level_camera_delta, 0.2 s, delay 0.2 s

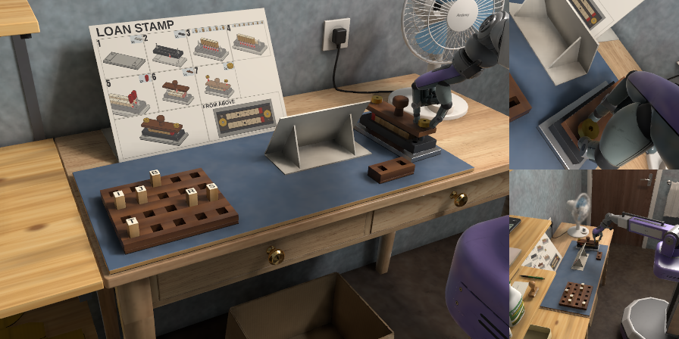R 371 471 1038, 1 100 -2, -78 2 63, 4, tips 14 30 122, 16 65 123, 7 32 71, -8 28 65, -17 31 57. Base. Camera 566, 1 50 87, 100 -1 0

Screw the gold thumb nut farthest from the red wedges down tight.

R500501500502599499496t504513496i501490498m500500500r500500499l501500501 B500500500
